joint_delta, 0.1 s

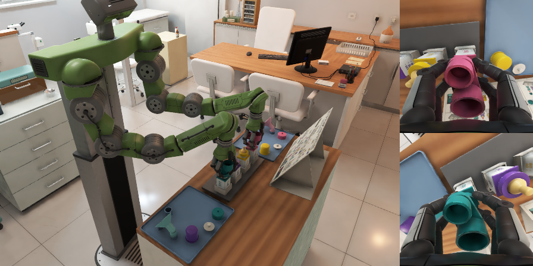R joints -32 15 46 56 113 156 89, 505 64 121, 0 0 -100, 57 82 0, 19, tips 18 -16 145, 18 18 145, -18 21 146, -18 -20 145. L joints 16 7 68 34 128 139 4, 558 330 120, 0 -1 -100, 29 96 -1, 23, tips 20 16 145, 18 -22 146, -18 -20 146, -18 16 145. Torso joints 762. Base. Camera 828 -850 952, -36 76 -55, 90 43 -1

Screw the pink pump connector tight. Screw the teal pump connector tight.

R500501498502499500506484t498527486i504459473m504455472r504544472 L498500511481501492426485t498469483i501544474m501544473r501458472 B500500500
